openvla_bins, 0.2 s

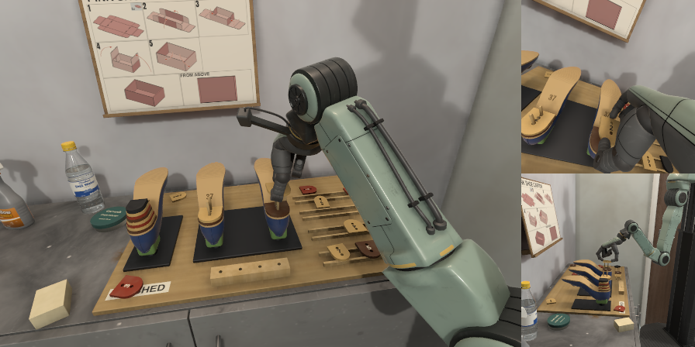R 33 35 542, -17 88 45, 10 -44 89, 28, tips 22 24 130, 22 88 131, 8 54 76, -14 52 67. Base. Camera 423, -5 -90 -43

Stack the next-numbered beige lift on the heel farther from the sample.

127 130 129 127 129 116 30 128 128 128 128 128 128 128 128 128 128 128 128 128 128 128
